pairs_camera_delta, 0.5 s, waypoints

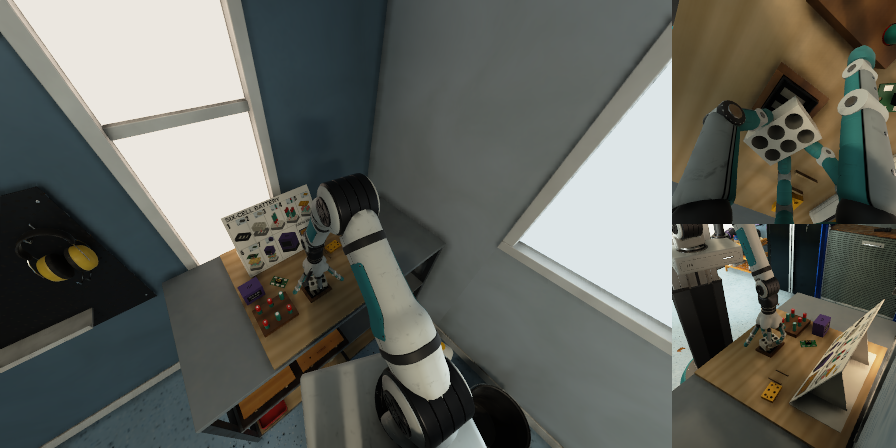R -82 239 992, 0 71 70, -31 -67 68, 53, tips 0 -34 146, 102 -33 139, 20 28 146, -20 28 146, -101 -33 139. Base. Camera 1739, 0 -71 -70

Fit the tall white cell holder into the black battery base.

position x=-5 y=+5 z=-12 rotation rx=-0.1 ry=-11.3 rz=-11.3 grip=-15 thumb thumb_x=+0 thumb_y=+9 thumb_z=-3 index index_x=-3 index_y=+1 index_z=+1 middle middle_x=-3 middle_y=-6 middle_z=-2 ring ring_x=+2 ring_y=-7 ring_z=-2 little little_x=+7 little_y=+2 little_z=+4 | base forward=+0 left=+0 turn_left=+0.0
